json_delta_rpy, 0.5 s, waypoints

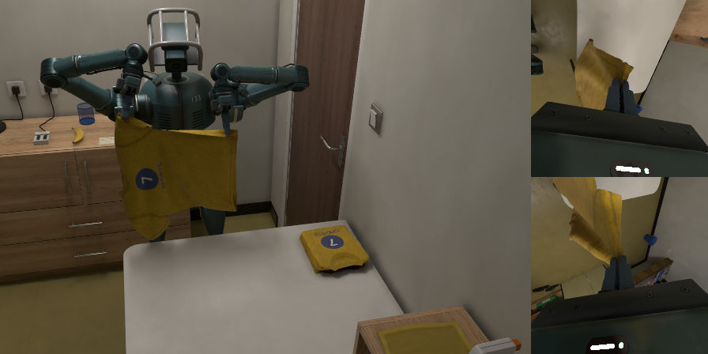R 360 -208 1316, 51 -29 -81, 86 18 47, 3. L 362 137 1225, 50 2 -87, 87 0 50, 3. Base. Camera 2067 -181 2077, -83 23 -51, 24 97 3

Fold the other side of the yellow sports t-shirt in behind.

{"right": {"position": {"x": 26.0, "y": 0.3, "z": -27.6}, "rotation": {"roll": 0.2, "pitch": 0.4, "yaw": -0.7}, "grip": 0.00}, "left": {"position": {"x": 23.8, "y": 0.0, "z": -28.4}, "rotation": {"roll": -0.2, "pitch": 0.2, "yaw": 0.0}, "grip": 0.00}}
